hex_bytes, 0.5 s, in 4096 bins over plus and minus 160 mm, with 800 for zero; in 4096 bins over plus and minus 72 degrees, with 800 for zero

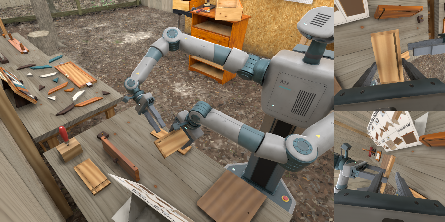R -33 693 750, 56 50 -66, -44 85 28, 45. L 52 729 714, -28 89 36, -56 -46 69, 90. Base. Camera 911, 0 62 79, 100 0 0

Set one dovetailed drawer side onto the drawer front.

84180AAB082581187DA5580080080080080080061A800800800
